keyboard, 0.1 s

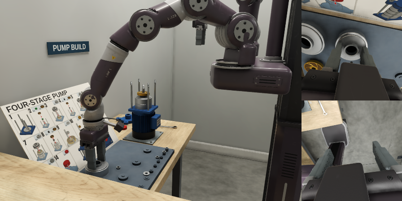R 266 24 1300, -1 100 0, 37 0 93, 94. L -183 406 723, 1 100 0, 37 -1 93, 45. Base. Camera 1180, 0 26 97, 100 0 0

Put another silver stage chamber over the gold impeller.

L> x22
